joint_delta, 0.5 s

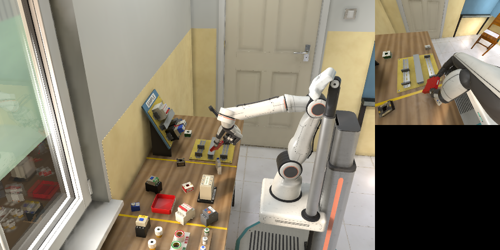R joints -8 -20 125 -63 96 120, 433 -97 164, 44 -8 -90, -55 -81 -20, 22, tips 21 37 177, 22 97 178, 9 63 89, -14 60 80, -31 59 73. Torso joints 329. Camera 184 1550 1215, 22 -84 -49, -97 -24 -3

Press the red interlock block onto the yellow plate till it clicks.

R772649320651623378485t502524494i503477494m500500500r500500500l501500500
